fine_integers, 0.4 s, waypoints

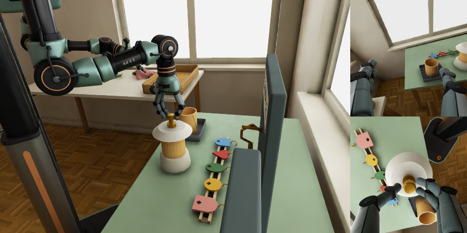R 361 -231 221, 0 0 -100, -49 87 0, 30, tips 0 -24 145, 12 24 146, -12 23 147. L 461 202 324, 69 -65 -32, -73 -62 -29, 126, tips 0 75 145, 12 -74 147, -12 -74 147. Base. Camera 56 -900 578, 39 81 -45, 88 -47 -8
36077,-23090,22086,7883,-30400,-19,3033,0,-2410,14542,1152,2359,14619,-1151,2308,14662,46058,20194,32370,20343,-12049,16485,12610,0,7515,14544,1151,-7409,14653,-1151,-7409,14653,0,0,0

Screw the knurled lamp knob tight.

36180,-23038,22052,19181,-24923,43,354,0,-1481,14495,1152,1521,14625,-1151,1447,14618,46041,20184,32379,20340,-12057,16498,12610,0,7516,14544,1151,-7410,14652,-1152,-7410,14652,5,-11,-1
